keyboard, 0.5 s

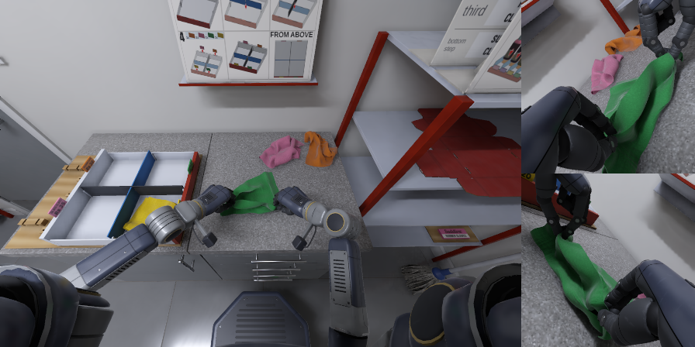R 63 585 311, -25 93 28, -61 -37 70, 0, tips 16 46 121, 17 57 125, 5 48 122, -10 43 56, -22 41 51. L -105 584 319, 21 93 29, -56 36 -75, 0, tips 15 -46 121, 18 -58 125, 3 -51 122, -10 -43 56, -22 -42 51. Base. Head 0 52. Camera 636, 0 79 61, 100 0 0

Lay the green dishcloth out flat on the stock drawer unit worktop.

R> f6 s12 i1 L> a1 f6 s11 e1
